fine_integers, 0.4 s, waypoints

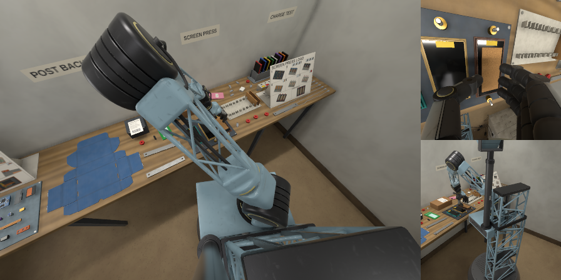R 605 60 76, 15 -39 -91, 32 -85 42, 32, tips 0 -29 176, 30 26 178, 0 26 178, -30 26 178. Base. Camera 8 194 805, 52 -7 -85, -14 -99 0
60479,6011,7577,26690,4895,1108,3198,0,-2924,17592,3034,2610,17813,0,2604,17828,-3034,2642,17805,0,0,0

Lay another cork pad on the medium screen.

60817,5581,10066,26688,4896,1107,3000,0,-2724,17592,3034,2510,17813,0,2504,17828,-3034,2542,17805,-2,0,-2
